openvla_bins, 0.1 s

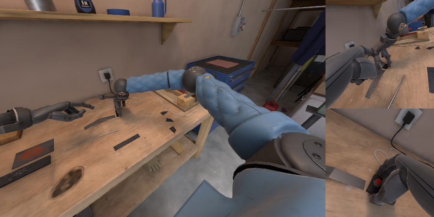R -258 13 641, -13 83 55, -44 -54 71, 57, tips 17 10 124, 27 84 125, 6 83 125, -13 40 66. L -326 49 437, 42 54 73, -17 84 -52, 0, tips 36 -77 95, 30 -110 120, 6 -40 65, -13 -37 59. Camera 1300, 0 -80 -60

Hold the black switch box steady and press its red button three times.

128 128 128 128 128 128 157 128 128 128 128 128 128 128 128 128 128 128 128 128 128 128 128 128 128 0 128 128 128 128 128 128 128 128 128 128 128 128
